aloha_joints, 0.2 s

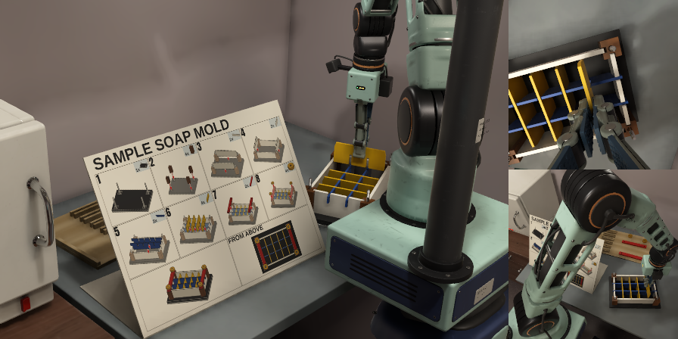R joints 40 29 1 115 -1 36 -61, 369 -280 110, 0 -1 -100, 38 -92 1, 3. Torso joints 427. Base. Camera -543 996 796, 62 -65 -43, -71 -70 3
[0.702, 0.498, 0.018, 2.009, -0.024, 0.627, -1.058, 0.02, 0.427, 0.000, 0.000, 0.000]

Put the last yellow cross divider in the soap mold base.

[0.702, 0.508, 0.018, 2.011, -0.025, 0.614, -1.058, 0.00, 0.427, 0.000, 0.000, 0.000]
